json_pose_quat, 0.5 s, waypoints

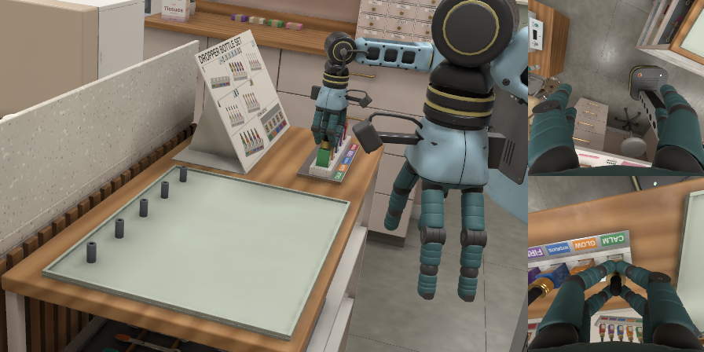R 289 -521 955, 0 0 -100, 48 88 0, 0, tips 19 -7 130, 19 6 129, -19 7 129, -19 -6 129. L 358 403 1162, 0 0 -100, 0 -100 0, 112, tips 19 66 131, 19 -66 131, -19 -66 131, -19 66 131. Base. Camera 585 973 1459, -10 -92 -38, -99 6 10
{"right": {"position": [0.289, -0.521, 0.955], "rotation": [0.001, -0.249, -0.969, 0.001], "gripper": 0.000, "thumb": [0.019, -0.007, 0.130], "index": [0.019, 0.006, 0.129], "middle": [-0.019, 0.007, 0.129], "ring": [-0.019, -0.006, 0.129]}, "left": {"position": [0.358, 0.403, 1.162], "rotation": [0.000, -1.000, 0.000, 0.001], "gripper": 0.112, "thumb": [0.019, 0.066, 0.131], "index": [0.019, -0.066, 0.131], "middle": [-0.019, -0.066, 0.131], "ring": [-0.019, 0.066, 0.131]}, "base": [0.000, 0.000, 0.000]}

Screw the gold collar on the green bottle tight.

{"right": {"rotation": [0.002, -0.615, -0.789, 0.002], "thumb": [0.019, -0.003, 0.129], "index": [0.019, 0.003, 0.128], "middle": [-0.019, 0.003, 0.128], "ring": [-0.019, -0.002, 0.128]}, "left": {"position": [0.357, 0.403, 1.162]}, "base": [0.000, -0.001, 0.000]}
